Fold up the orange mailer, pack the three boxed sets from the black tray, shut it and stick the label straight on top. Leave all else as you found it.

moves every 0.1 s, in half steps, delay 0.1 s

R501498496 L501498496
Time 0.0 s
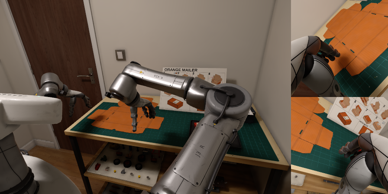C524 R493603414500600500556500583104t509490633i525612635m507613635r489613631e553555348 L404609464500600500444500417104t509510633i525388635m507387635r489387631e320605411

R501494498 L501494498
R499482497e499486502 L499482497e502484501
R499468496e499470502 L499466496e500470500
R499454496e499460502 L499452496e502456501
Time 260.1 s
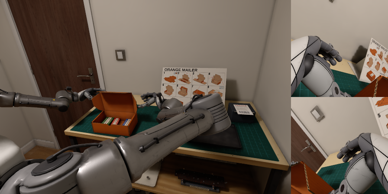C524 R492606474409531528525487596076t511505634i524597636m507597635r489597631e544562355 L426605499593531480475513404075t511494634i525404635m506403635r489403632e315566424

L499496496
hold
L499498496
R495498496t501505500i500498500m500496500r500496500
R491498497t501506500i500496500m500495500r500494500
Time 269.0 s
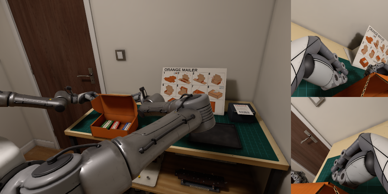C524 R468606479408531523525504597000t517543634i525556636m507556635r489558632e539578360 L430606485591530470470498405000t517459635i525443636m506443635r488442632e311564422

R486496478502504501500t498485500i500518501m500515500r500513499e494590481 Lt498514500i500482500m500485500r500487499
R479496482502506501500t498490500i499511500m500510500r500510499e489566490 Li499488500m500491500r500492499
R477498486502506501500i499505499e487554494 L499498497m500495500
R477498486502504501500t500497500e487546495
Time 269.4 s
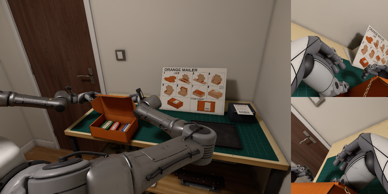C524 R465606476409531527529503596032t515527634i525575636m507574635r488574631e538594356 L430606485590530470469498405032t515474635i525425636m506426635r488425631e311564423

R482498485
R492498487502502501500 L498500493499500502500
R498498489t500500499 L494500492
R501498490t500501500 L493498491
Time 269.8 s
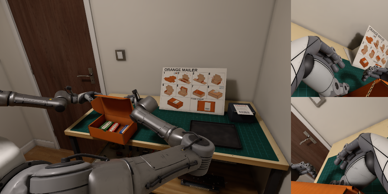C524 R463606474410531529531502595035t514525634i525576635m507576636r488576631e537600354 L430606485590531470469497405034t514474635i525424636m506425635r489424631e311563422

R502498488 L493498489
R502498488 L495498490
R504498489 L495498490
R504498489 L493498489
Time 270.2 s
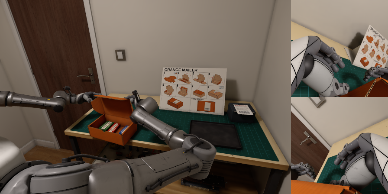C524 R463606472409531529531502595034t515526634i525576635m507576636r488576631e538600353 L428606484590531470469497405034t514474635i525424636m506425635r489424631e309563422

R504498489 L493498491
R501498490 L494498492
R505498491 L494496494
R516498491 L484498499
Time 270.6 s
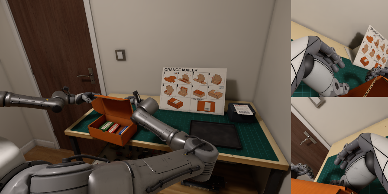C524 R464606471409531529531502595034t515526634i525576635m507576636r488576631e539600351 L427606483590531470469497405034t514474635i525424636m506425635r489424631e308563421

R525498488 L476498502
R530498487 L471498505
R532498488 L468498506
R532498486 L466498507
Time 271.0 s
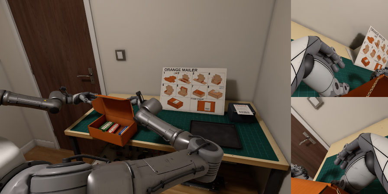C524 R469606469409531529531502595034t515526634i525576635m507576636r488576631e543596348 L421606485590531470469497405034t514474635i525424636m506425635r489424631e307558420

R539498484 L461498510
R556498479 L446498515
R558498478 L440500515
R538496483 L463498508
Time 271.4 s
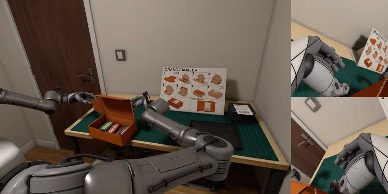C524 R480606466409531529531502595034t515526634i525576635m507576636r488576631e549587342 L411606488590531470470497405034t514474635i525424636m506425635r489424632e304553418

L487498502
hold
hold
hold
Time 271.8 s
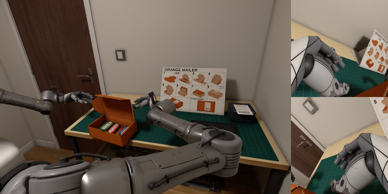C524 R483606465409531529531502595034t515526634i525576635m507576636r488576631e550584342 L408606489590531470469497405034t514474635i525424636m506425635r489424632e304553418

hold
R499498497e499480508
Re500468511
hold
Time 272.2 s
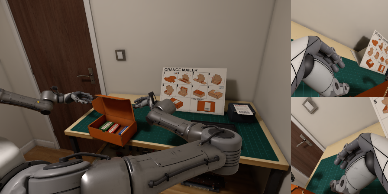C524 R483606465409531529531502595034t515526634i525576635m507576636r488576631e550581342 L408605489590531470469497405034t514474635i525424636m506425635r489424632e304553418

hold
hold
R538498475e512456483 L497504465500504500500
R580498454e525442460 L495510435503506499500
